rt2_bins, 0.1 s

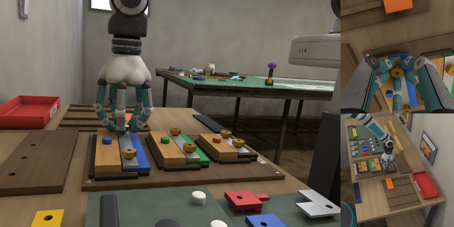R 636 13 39, 0 0 -100, -42 91 0, 31, tips 0 -23 147, 22 -7 147, 14 19 146, -14 20 146, -22 -7 147. Base. Camera 672 543 195, -24 -94 -23, -97 23 8

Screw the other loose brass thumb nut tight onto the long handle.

0 128 128 128 128 128 128 223 128 126 128 126 129 128 129 131 128 127 131 128 126 128 128 128 128 128
